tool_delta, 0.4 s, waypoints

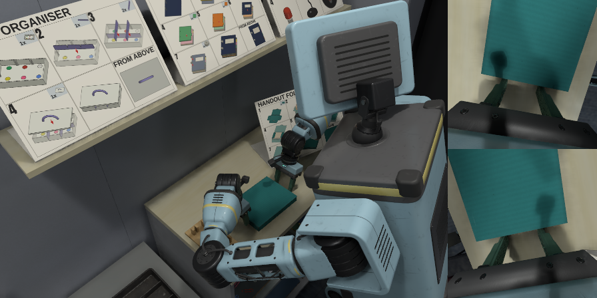R 177 1046 1022, -15 98 -14, -67 0 74, 60. L -6 1040 863, 15 98 13, 67 -1 -75, 60. Base. Camera 1063, -4 63 77, 100 6 0

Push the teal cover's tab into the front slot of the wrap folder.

R500499500500501499500 L497501499500501500500 B500500500
